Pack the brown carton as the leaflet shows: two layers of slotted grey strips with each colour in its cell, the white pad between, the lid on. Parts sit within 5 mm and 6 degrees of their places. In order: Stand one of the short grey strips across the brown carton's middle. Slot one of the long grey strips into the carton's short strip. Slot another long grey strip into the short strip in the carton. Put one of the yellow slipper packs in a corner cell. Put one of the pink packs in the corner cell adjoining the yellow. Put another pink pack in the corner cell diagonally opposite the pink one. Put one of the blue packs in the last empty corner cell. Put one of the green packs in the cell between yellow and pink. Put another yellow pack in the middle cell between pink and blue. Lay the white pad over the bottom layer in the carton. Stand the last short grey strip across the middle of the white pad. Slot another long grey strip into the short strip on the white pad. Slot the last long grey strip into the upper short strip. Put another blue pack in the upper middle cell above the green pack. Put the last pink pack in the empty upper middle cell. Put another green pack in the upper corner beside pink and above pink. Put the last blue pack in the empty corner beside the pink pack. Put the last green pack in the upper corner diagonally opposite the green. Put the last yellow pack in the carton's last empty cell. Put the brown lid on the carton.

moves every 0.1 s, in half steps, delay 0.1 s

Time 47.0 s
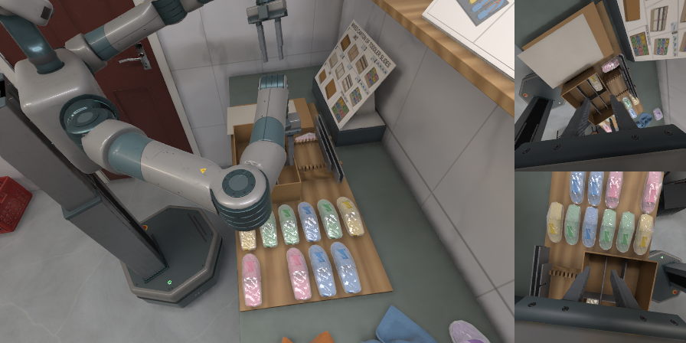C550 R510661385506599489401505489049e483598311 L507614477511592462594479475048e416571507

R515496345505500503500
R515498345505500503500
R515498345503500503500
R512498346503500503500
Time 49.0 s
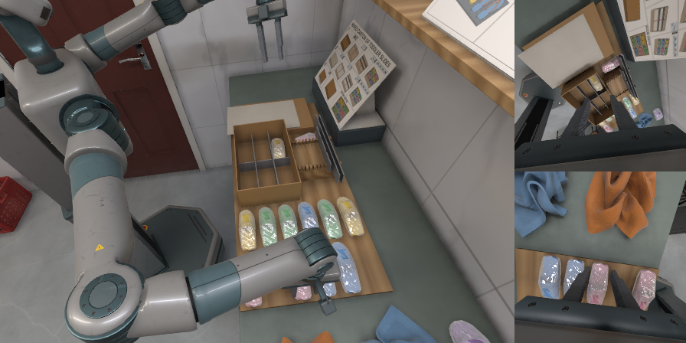C550 R519686299500600500401500488049e440601273 L507614477511592462594479475048e416571507

hold
R498500501500500500504
R498508499
R498518499
R498530501
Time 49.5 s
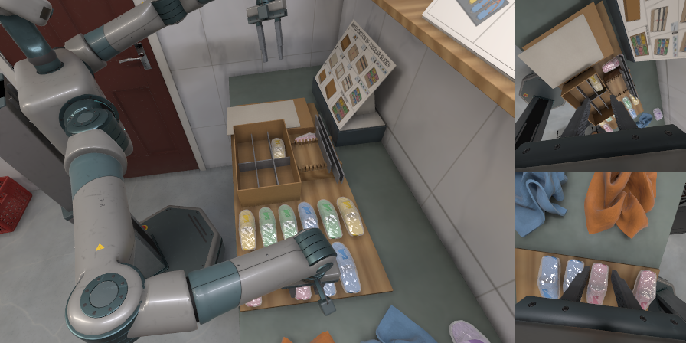C550 R519687299500600500401500488053e440601273 L507614477511592462594479475048e416571507

R498540501
R496546501
R496546501
R496536501
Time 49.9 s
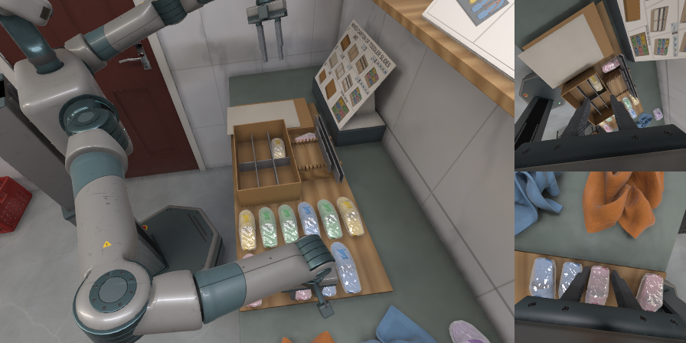C550 R519695299500600500401500488053e442601274 L507614477511592462594479475048e416571507

R498524501
R498512499
hold
hold
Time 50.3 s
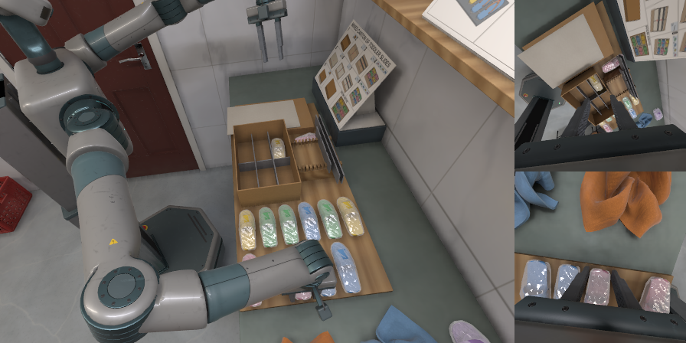C550 R519699299500600500401500488053e443601274 L507614477511592462594479475048e416571507

hold
R498496501501500498495
hold
R498496501500500500495
hold
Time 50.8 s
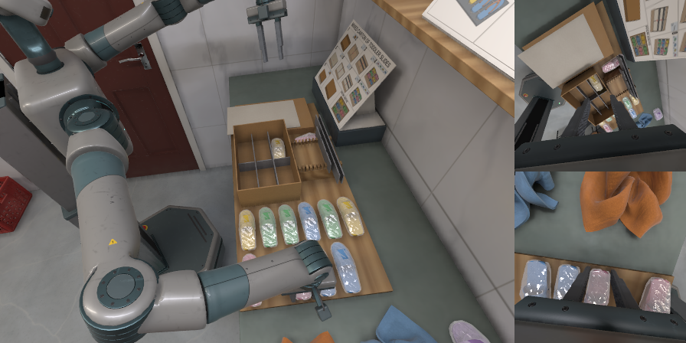C550 R519699299500600500401500488044e443601274 L507614477511592462594479475048e416571507

R498498499500500500495
hold
R498498499500500500495
hold
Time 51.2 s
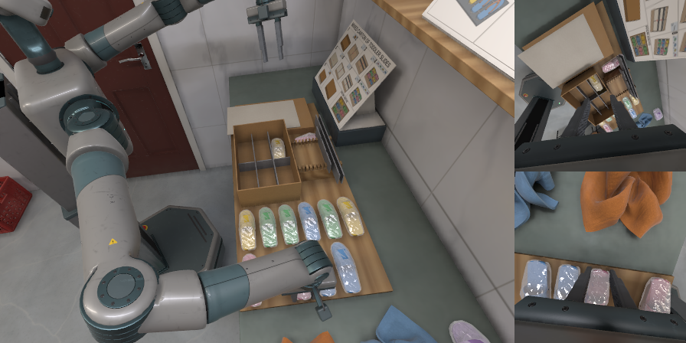C550 R519699299500600500401500488042e443601274 L507614477511592462594479475048e416571507

R496498501500500500505
hold
hold
R498482501
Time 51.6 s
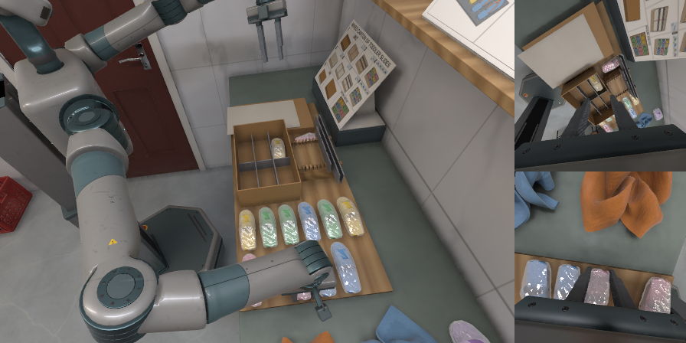C550 R519699299500600500401500488042e443601274 L507614477511592462594479475048e416571507

R498462501e496506499
R498428501
R498396501
R497370505
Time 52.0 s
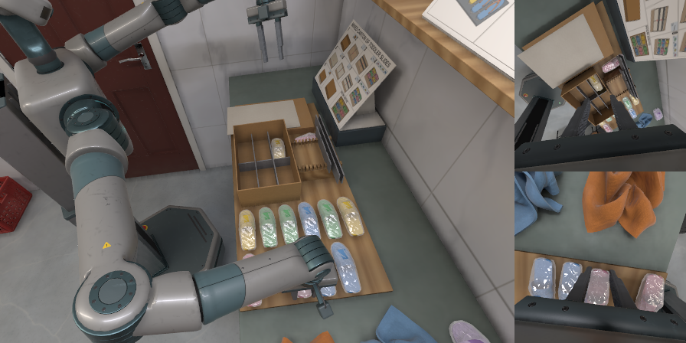C550 R519689299500600501401500488042e440601273 L507614477511592462594479475048e416571507

R496358515498500499500e493496496
R494368546e509500505
R493388581496498499500
R490426615497498497500
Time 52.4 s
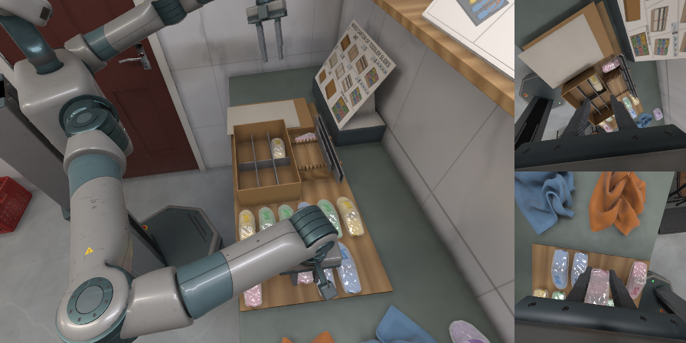C550 R519666306501600500401501488042e439600272 L506614477511592462594479475048e416571506

R487460639497498497500
R487484650499498496500
R486494654499498496500
R486498654499498496500
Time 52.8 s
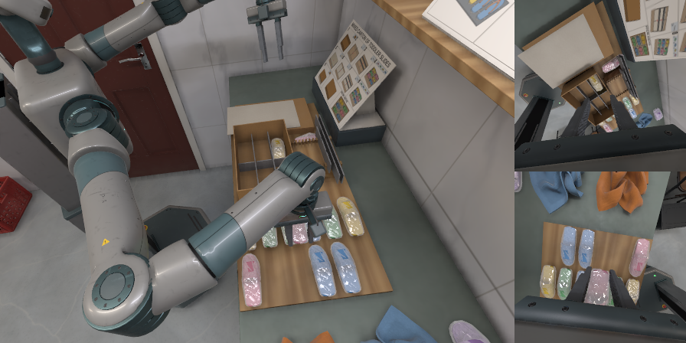C550 R517661331504600497401504487042e449599278 L507614477511592462595479475048e416571506

R486498654499498496500
R486498654499498496500
R486498652497498495500
R486498652498498493500
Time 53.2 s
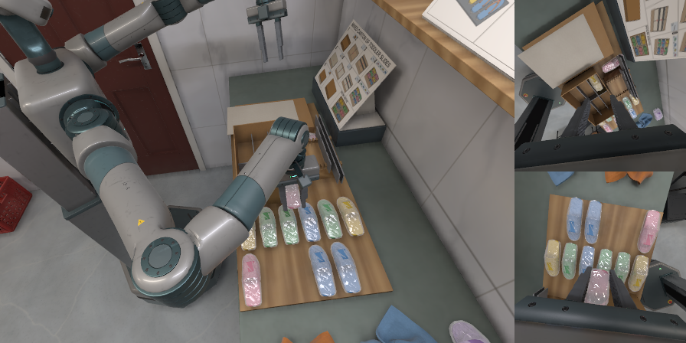C550 R516662357507600495401506486042e465598289 L507614477511592462594479475048e416571507

R486498645e589494594 Le505502489
R487504627499498496500
R489510601499498496500
R491520564
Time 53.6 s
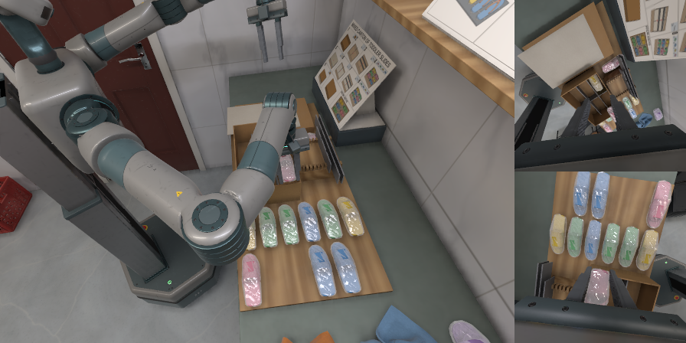C550 R514663381510599494402509485042e479598305 L507614477511592462594479475048e416571507

R494524531
R495518509
hold
hold
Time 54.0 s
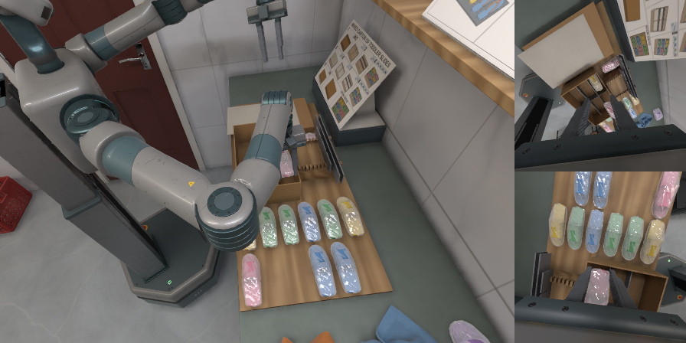C550 R514666384511599494402510485042e481599307 L507614477511592462594479475048e416571507

hold
hold
hold
R497512503493500496500
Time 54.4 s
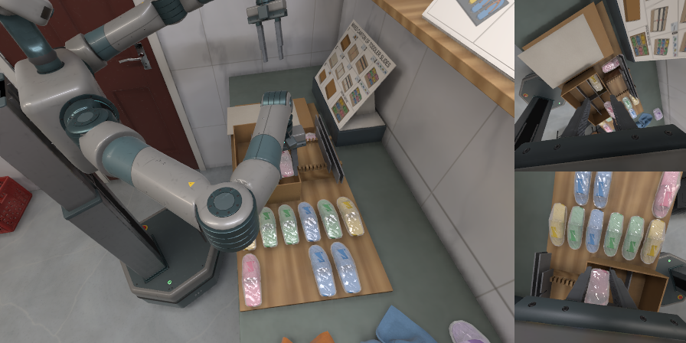C550 R514666385511599494402510485042e481599308 L507614477511592462594479475048e416571507

R498528506485500494500
R497546510477502494500
R499556512471504492500
R499562512468504489500
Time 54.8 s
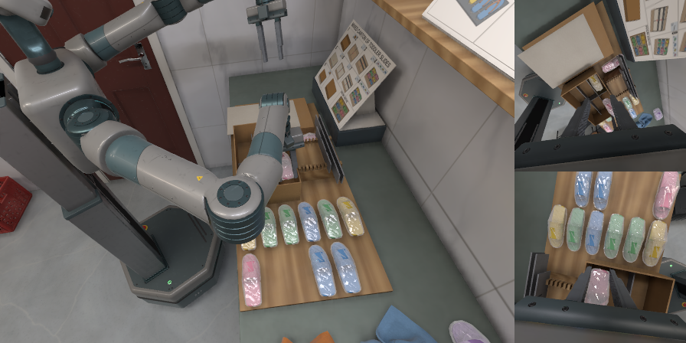C550 R514673386514597482402511485042e486601315 L507614477511592462594479475048e416571507

R499562512468504489500
R498550508473502491500e534518575
R498536506479502492500
R499518504
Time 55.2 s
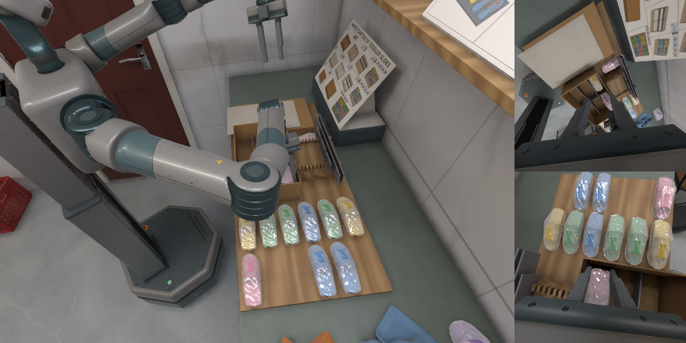C550 R514683387518593466402513484042e491604326 L507614477511592462595479475048e416571507

hold
hold
hold
hold
hold
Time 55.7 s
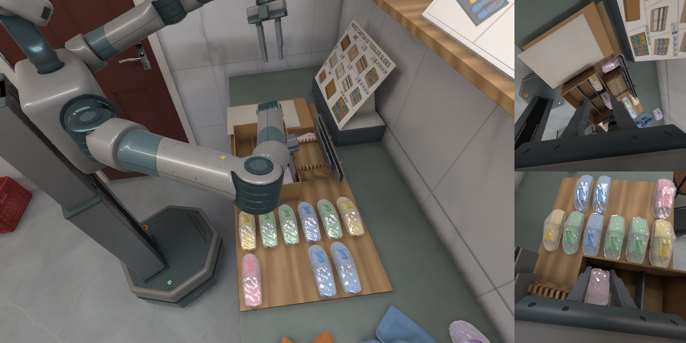C550 R514684388519591463402514484042e493605330 L507614477511592462594479475048e416571506

hold
hold
R498496501
hold
hold
R498498501500500500510
R498498501500500500507
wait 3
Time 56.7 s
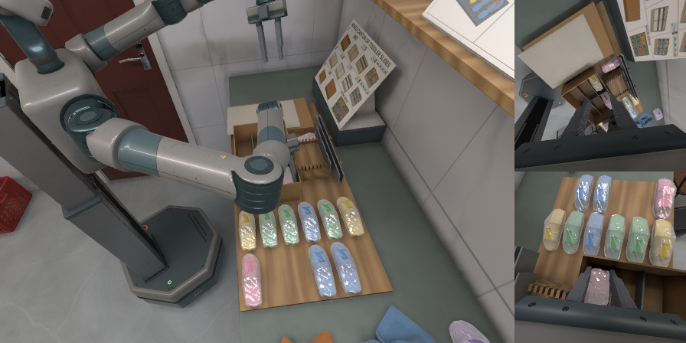C550 R514684388519591464402514484049e493605330 L507614477511592462594479475048e416571506

hold
R496490501502500501500
R491474502507500504500
R486450505514500508500
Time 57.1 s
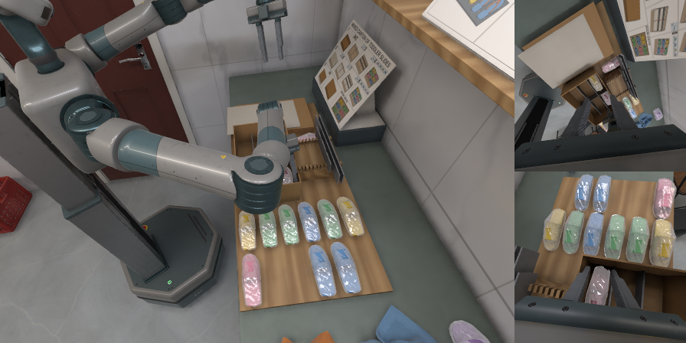C550 R514684388519591464402514484049e493605330 L507614477511592462594479475048e416571506

R479422507525500513500
R477400500527500514500
R476386489524500513500
R472404457516500509500
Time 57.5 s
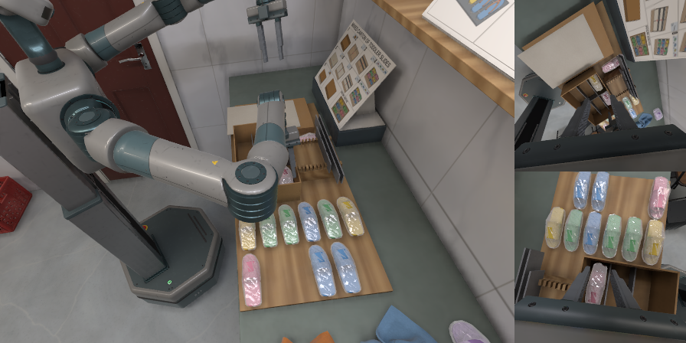C550 R511670388512597477401509486049e488599319 L507614477511592462594479475048e416571507

R467442415511502507500
R463478376509502506500
R459494359507502506500
R457498354507502504500
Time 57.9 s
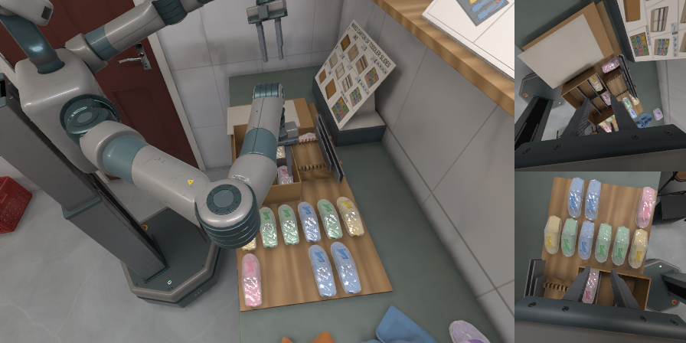C550 R506661373508598485401506487049e474598299 L507614477511592462594479475048e416571506

R456498356507502504500
R455498358507500504500
R457498358507500506500e364512403 Le505504491
R457498358507500504500e363516417
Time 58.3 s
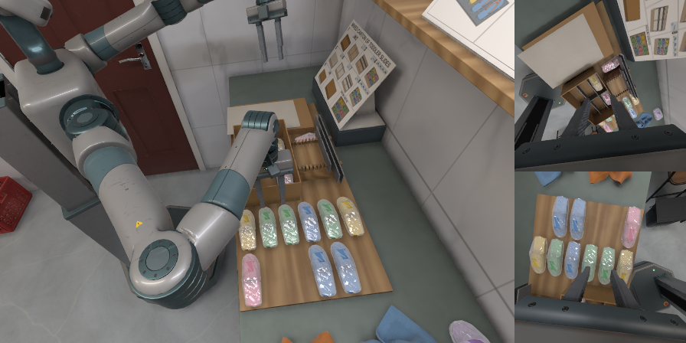C550 R499661348506599490401504487049e450599278 L507614477511592462594479475048e416571507

R458498356507502504500e360518427
R458500356507502504500e363518440
R458502356507502504500e368518452
R458512362507502504500
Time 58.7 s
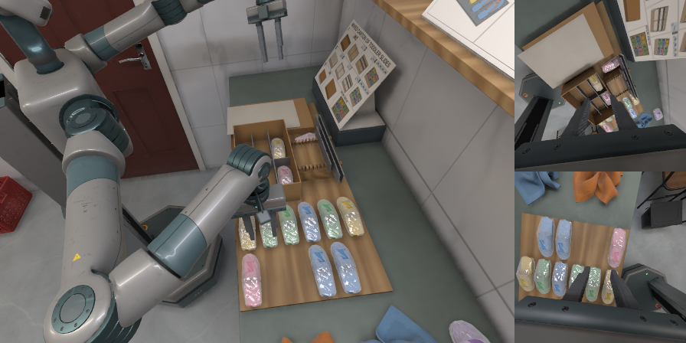C550 R493661325504600494401503488049e431602269 L507614477511592462594479475048e416571506

R462532374505502503500
R468552394505500503500e419514484
R476572419503500503500
R484584446
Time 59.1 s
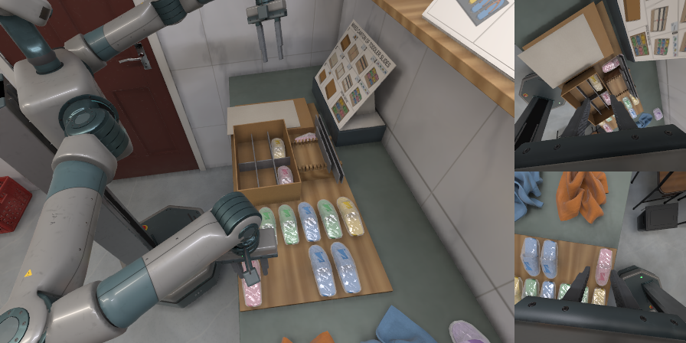C550 R486667301501600500401501489049e408605263 L506614477511592462594479475048e416571506

R488588468e484516500
R492576485
R495556495
R496534499
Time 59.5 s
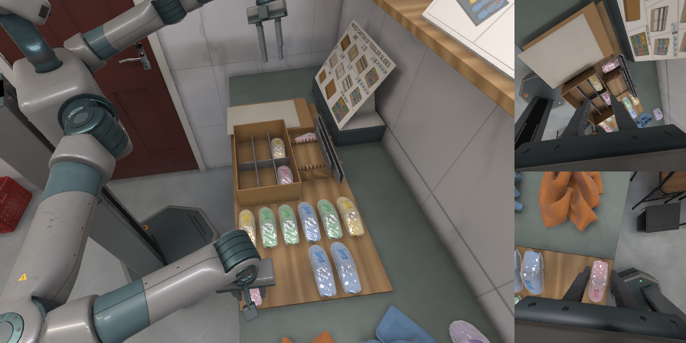C550 R484682295500600500401500489049e405607263 L507614477511592462594479475048e416570507

R498514501
hold
hold
hold
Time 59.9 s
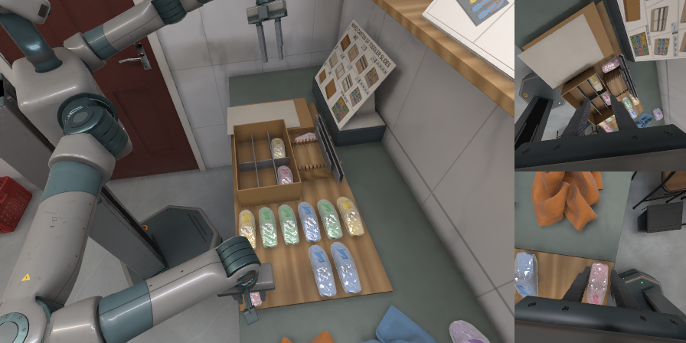C550 R484686295500600500401500489049e405607263 L507614477511592462594479475048e416570507

R498508499500500500504
R498518499
R498532499
R498542499
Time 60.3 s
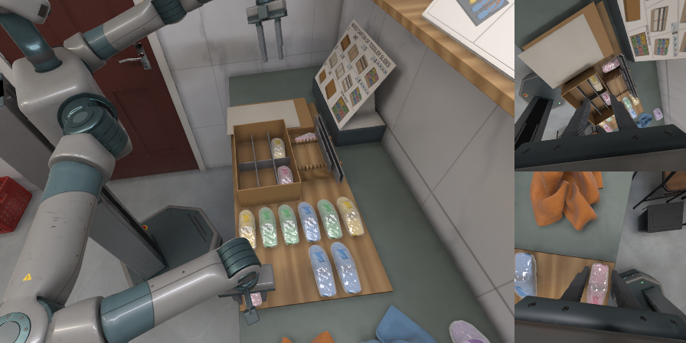C550 R484689295500600500401500489053e406607263 L507614477511592462594479475048e416570507

R498546499e510514503
R498546499
R498536501
R498526501
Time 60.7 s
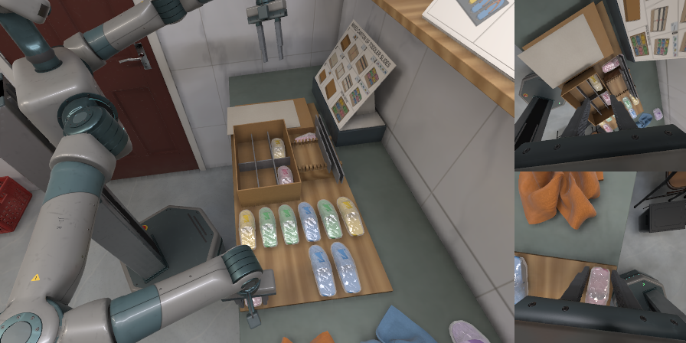C550 R484697295500600500401500489053e407609263 L507614477511592462594479475048e416570507

hold
hold
hold
hold
R498498499500500500495
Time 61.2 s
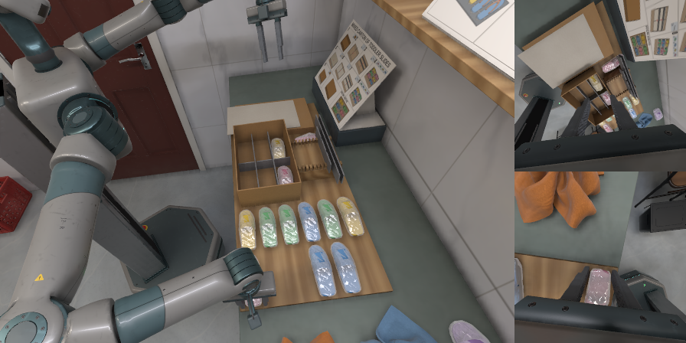C550 R484699295500600500401500489053e408609263 L507614477511592462594479475048e416570507

hold
hold
R496498501501500498495
hold
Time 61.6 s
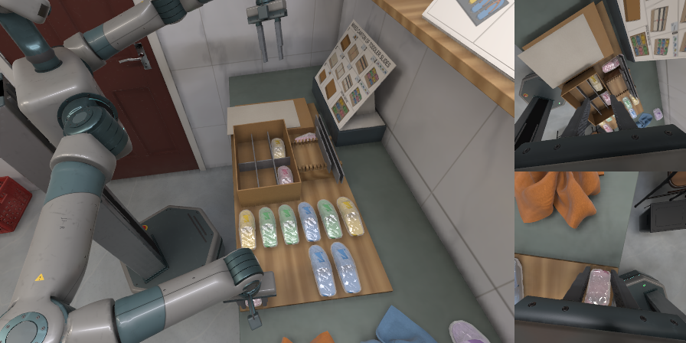C550 R484699295500600500401500489044e408609263 L507614477511592462594479475048e416570507

R496498501500500500495
R498496499500500500500
R500498500500500500495
hold
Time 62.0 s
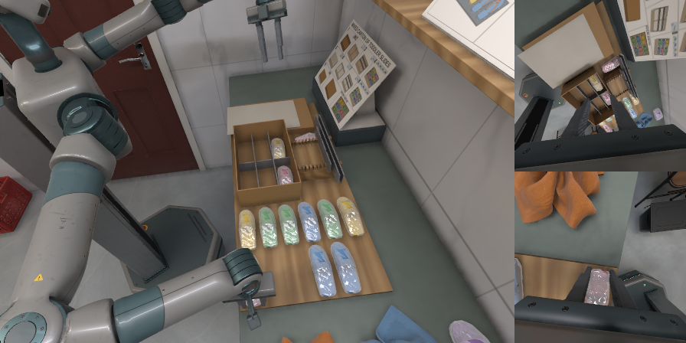C550 R484699295500600500401500489042e408609263 L507614477511592462594479475048e416570507

R498498501500500500505
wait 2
R498482499
R496462499e496496499
R496426501e490492497
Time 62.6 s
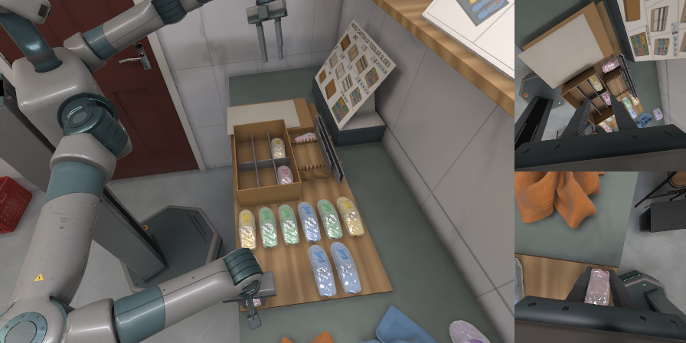C550 R484698295500600500401500489042e407609263 L507614477511592462594479475048e416570507

R495396503e492486498
R498368508e495476497
R497358518e510476501
R495368550499500502500e527474501
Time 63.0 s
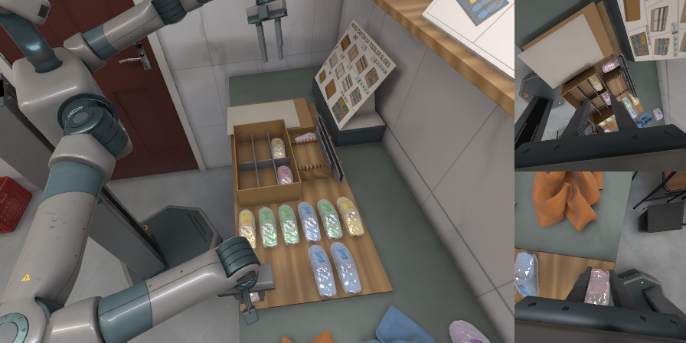C550 R484679296501600500401501489042e405606263 L506614477511592462594479475048e416570507

R491390587e554480508
R488430621497500503500e577482513
R488462644497502505500e597486518
R488488654e614488529
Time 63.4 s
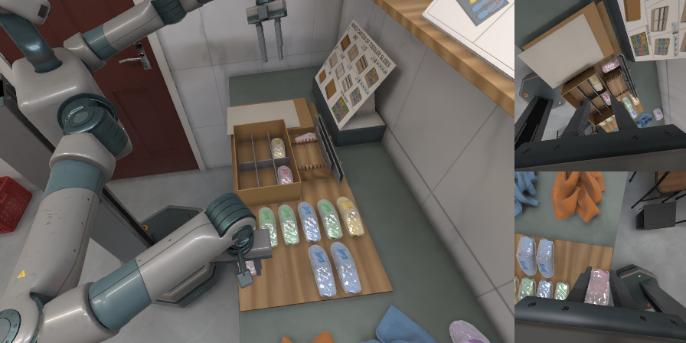C550 R483663308500600499401500489042e411603264 L506614477511592462594479475048e416570507

R486496658499502504500e624488538
R485498657499500504500e634484548
R485498657499500504500e641486561
R485498657499500504500
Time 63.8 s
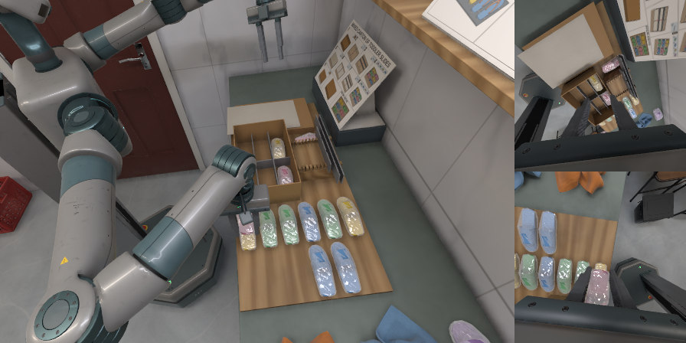C550 R482661338498600496401497490042e438600272 L507614477511592462594479475048e416570507

R485498657499502504500
R485498655499502504500
R485498657499502504500
R486498658
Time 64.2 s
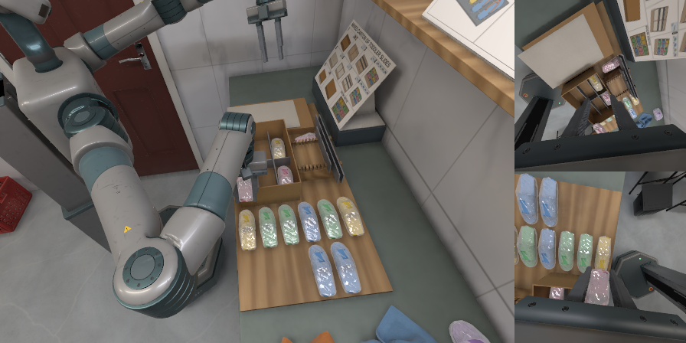C550 R480661365495600495401495491042e465597290 L507614477511592462595479475048e416570507

R487498656499500504500e625484645
R485498655499500504500
R486496654
R486496654499502502500
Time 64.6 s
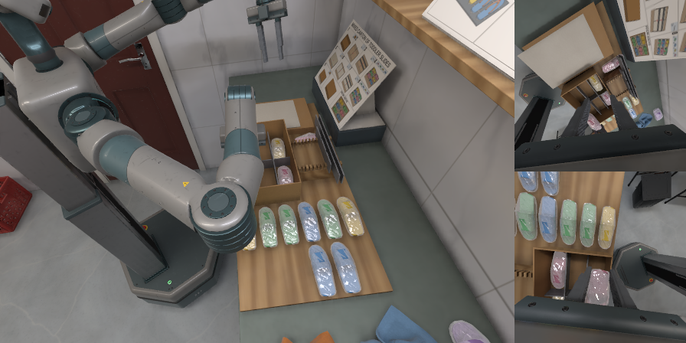C550 R478662393493599493401492492042e486595316 L507614477511592462595479475048e416570507

R485498649499502502500
R486506631499502502500e551498642
R488514605e533502615
R493520566502500501500e517506567
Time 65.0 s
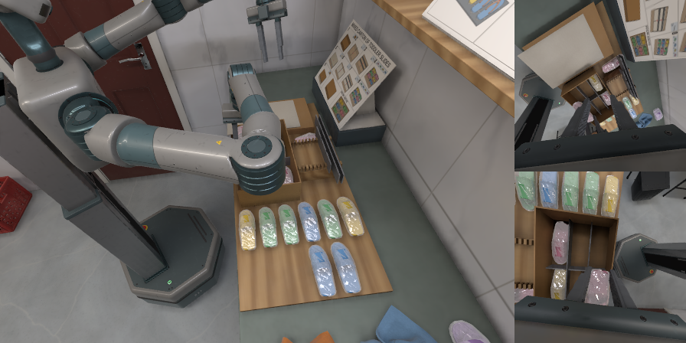C550 R477662418491599491401491493042e497594342 L507614477511592462594479475048e416569508

R496524532502500501500
R498518508
hold
hold
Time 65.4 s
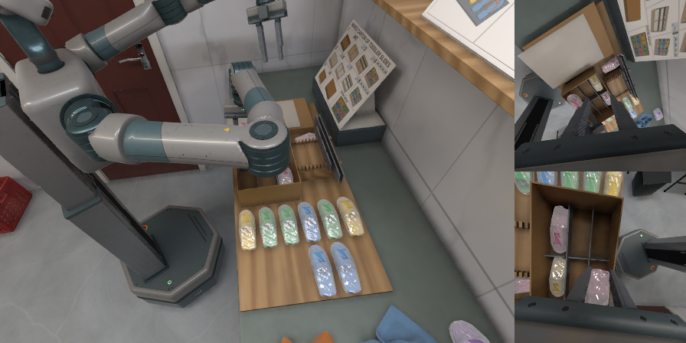C550 R476666424491599492401490493042e498595346 L507614477511592462594479475048e416571506

hold
hold
R497512503492500500500
R495528505485498500500
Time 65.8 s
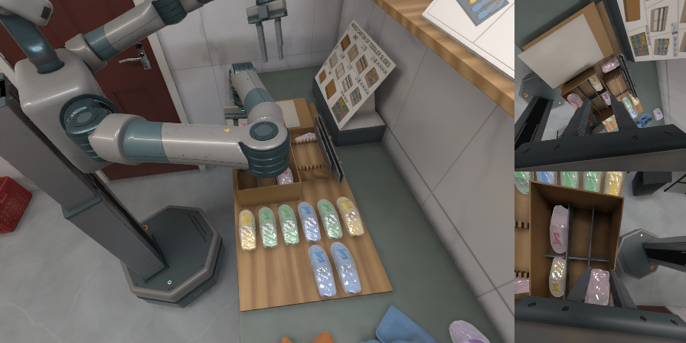C550 R476666424491599492401490493042e498596346 L507614477511592462594479475048e416571507

R494546507475498500500
R494556509469498500500
R494564509467498501500
R494562509467496499500
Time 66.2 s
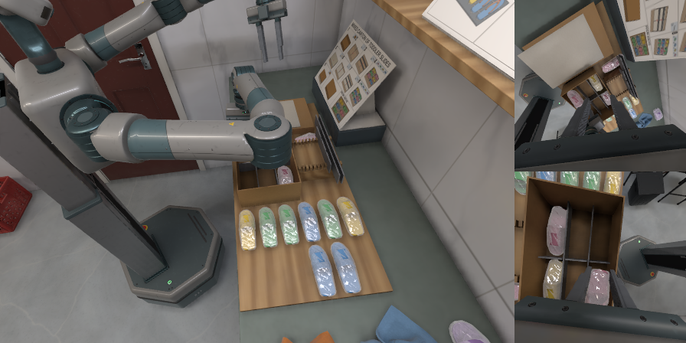C550 R476673425490597479401489493042e499598356 L507614477511592462594479475048e416571506

R492552506473496499500
R493536504480498499500
R495520503
hold
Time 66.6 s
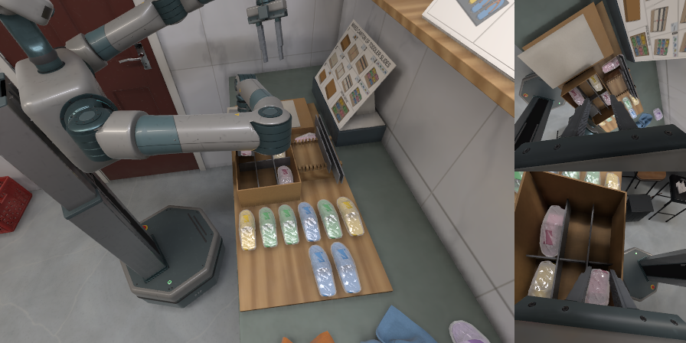C550 R475684426490592461401487494042e500604372 L507614477511592462594479475048e416571506

hold
hold
hold
R498498501500500500510
R498498501500500500507
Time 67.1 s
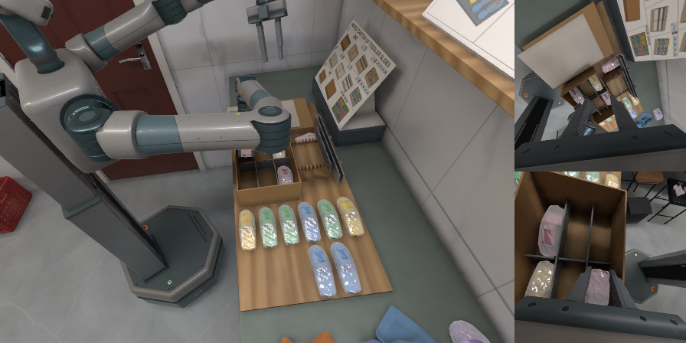C550 R475684426490591461401487494042e500605372 L507614477511592462594479475048e416571506

hold
R496498499
R498496499
R499482502504500499500
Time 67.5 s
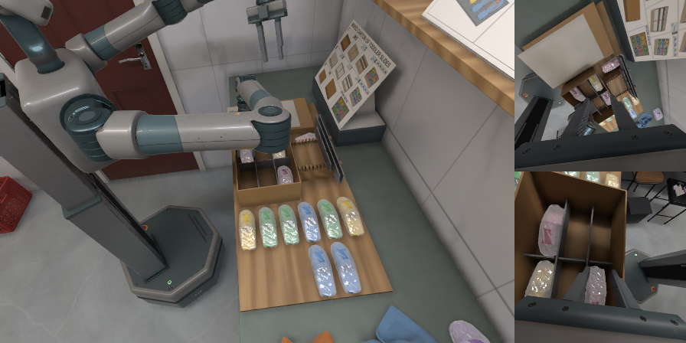C550 R475684426490591461401487494049e500605372 L507614477511592462594479475048e416571506

R505464505511500497500
R510434509522500494500e502458455
R516408510531500492500e499446434
R519392499529500493500e496442431
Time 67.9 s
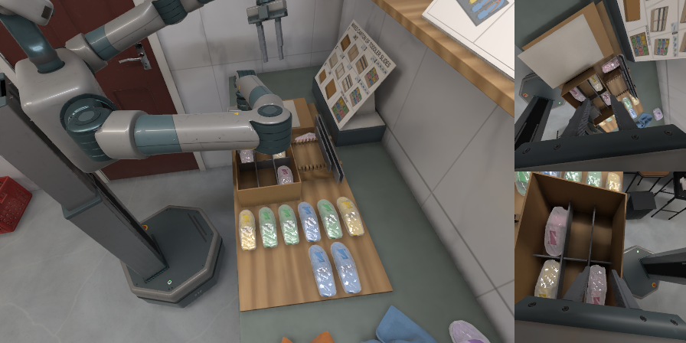C550 R477675428493596471401491493049e500598365 L507614477511592462594479475048e416570507

R523392477520500495500e492446421
R536424437511500497500
R548462399509500498500
R557490372506498500500
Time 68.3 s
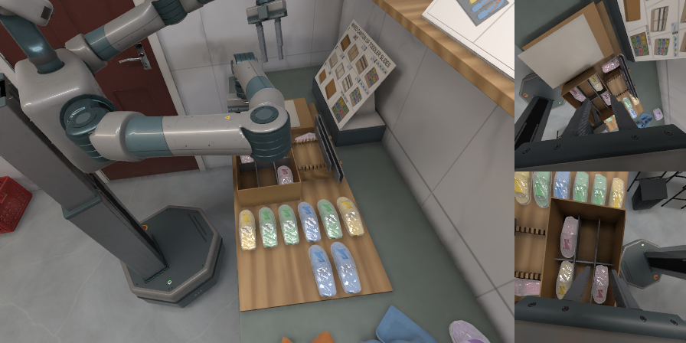C550 R483661419496598482401494492049e498592347 L507614477511592462594479475048e416571506

R560498363506498500500
R560498361504498499500
R560498363505500497500e437512363
R560498363505500497500e430506374
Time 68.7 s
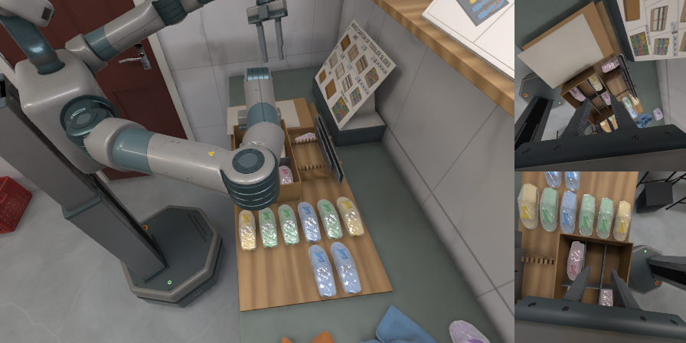C550 R494661394496599486401495490049e488595320 L507614477511592462594479475048e416571506

R560498363505500497500
R562498363505500497500
R562498363505500497500
R562498363505498497500
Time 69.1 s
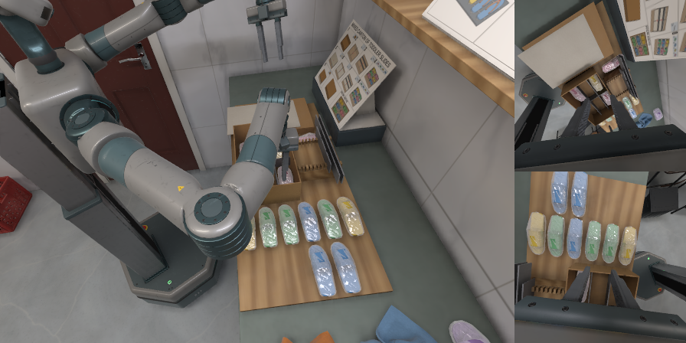C550 R504661373497599489401496490049e477596303 L507614477511592462594479475048e416571507

R562498363505498497500
R560496363
R562498363505500497500
R562496363505500497500
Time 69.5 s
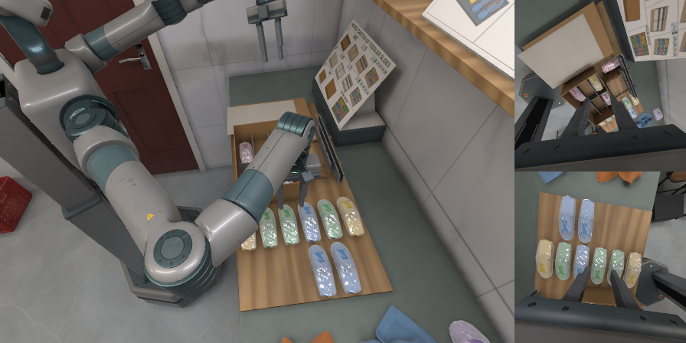C550 R516661346498600493401497489049e461599287 L507614477511592462594479475048e416571507

R562498363505500497500
R560498363505498497500
R559504365505498497500
R557520372e488508491 Le505502489
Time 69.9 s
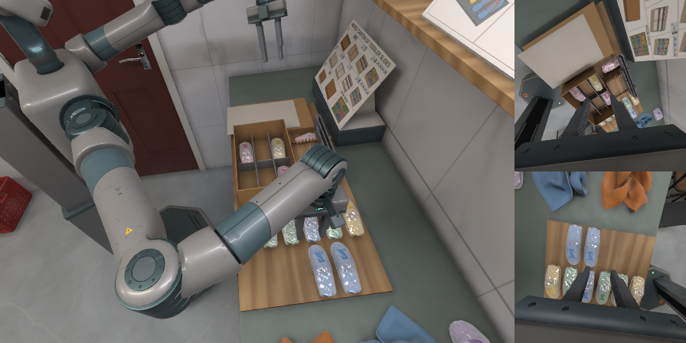C550 R526661325498600497401498489049e455599282 L507614477511592462594479475048e416571507

R553540386503500497500
R543562410
R530578436501500496500
R516588463
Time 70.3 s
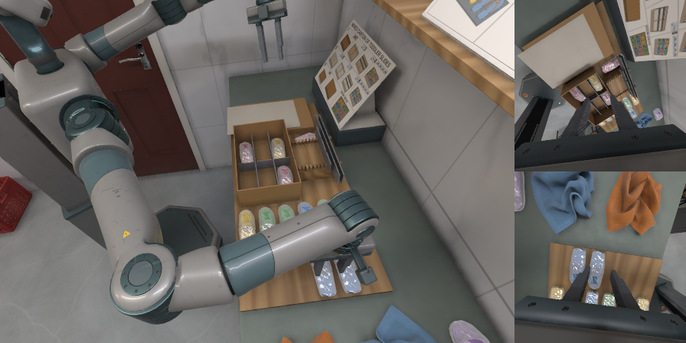C550 R535671304499600500401499488049e453601281 L507614477511592462594479475048e416571507

R507586481
R504568493
R501546498
R498522501
